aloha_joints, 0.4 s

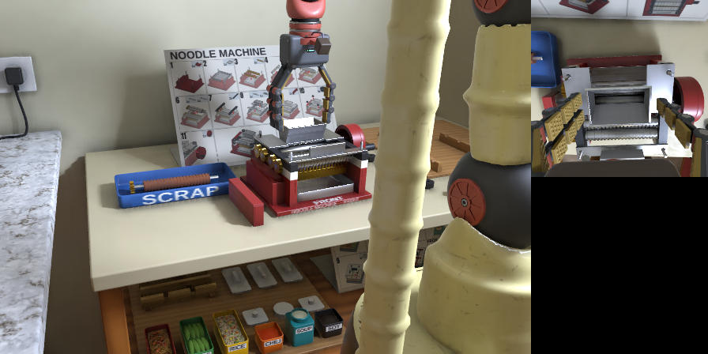R joints -3 5 23 93 0 60 -2, 569 30 145, -1 0 -100, 8 -100 0, 106. Torso joints 120. Camera -359 430 432, 87 -30 -38, -32 -95 0
[-0.051, 0.089, 0.400, 1.621, 0.006, 1.039, -0.036, 0.81, 0.120]

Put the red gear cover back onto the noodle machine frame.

[-0.058, 0.069, 0.332, 1.563, -0.010, 1.188, -0.022, 0.50, 0.120]
